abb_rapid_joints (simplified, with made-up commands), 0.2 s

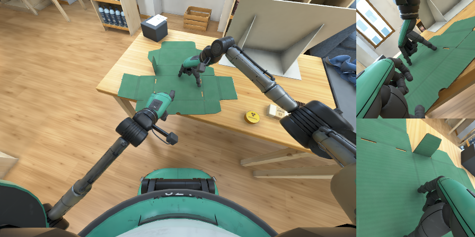R joints 62 27 -51 82 63 -64 -18, 605 -55 15, -1 0 -100, 57 82 -1, 70, tips 15 -11 123, 15 104 124, 6 44 74, -10 41 65, -21 39 60. L joints 3 27 -34 136 -9 -52 27, 436 34 31, 39 -17 -91, -83 36 -42, 31, tips 16 -15 107, 16 -79 108, 6 -44 75, -10 -40 66, -21 -39 59. Torso joints 158. Base. Head 0 50. Camera 173 -1 456, 44 0 -90, 0 -100 0
T_ROB_R: MoveAbsJ [62.1,27.5,-51.2,82.0,62.7,-63.6,-17.7], v10, fine, tool0;
T_ROB_R: g_MoveTo 70.4;
T_ROB_R: Set_thumb [14.9,-11.5,123.2];
T_ROB_R: Set_index [15.1,104.1,124.2];
T_ROB_R: Set_middle [6.2,43.9,74.5];
T_ROB_R: Set_ring [-9.6,40.7,65.3];
T_ROB_R: Set_little [-21.2,38.9,59.6];
T_ROB_L: MoveAbsJ [2.8,27.5,-34.0,135.6,-8.9,-52.4,27.4], v10, fine, tool0;
T_ROB_L: g_MoveTo 31.1;
T_ROB_L: Set_thumb [15.9,-15.3,107.2];
T_ROB_L: Set_index [15.7,-78.8,108.1];
T_ROB_L: Set_middle [6.3,-44.0,74.7];
T_ROB_L: Set_ring [-10.0,-39.8,65.7];
T_ROB_L: Set_little [-21.3,-39.4,59.4];
Set_torso [158.5];
Set_base [0.0,0.0,0.0];
Set_head [-0.1,50.0];

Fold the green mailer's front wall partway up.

T_ROB_R: MoveAbsJ [60.8,26.6,-51.7,79.3,62.1,-61.2,-19.5], v80, fine, tool0;
T_ROB_R: g_MoveTo 70.1;
T_ROB_R: Set_thumb [14.8,-11.7,123.1];
T_ROB_R: Set_index [15.2,105.2,123.4];
T_ROB_R: Set_middle [6.2,43.9,74.6];
T_ROB_R: Set_ring [-9.6,40.7,65.7];
T_ROB_R: Set_little [-20.7,39.0,59.0];
T_ROB_L: MoveAbsJ [-0.6,23.4,-35.2,128.7,-17.3,-45.0,30.4], v200, fine, tool0;
T_ROB_L: g_MoveTo 30.7;
T_ROB_L: Set_thumb [15.8,-15.3,107.1];
T_ROB_L: Set_index [15.3,-78.9,108.1];
T_ROB_L: Set_middle [6.3,-44.0,74.8];
T_ROB_L: Set_ring [-10.0,-39.8,65.6];
T_ROB_L: Set_little [-21.3,-38.9,58.8];
Set_base [0.1,0.1,0.0];
Set_head [0.0,50.0];
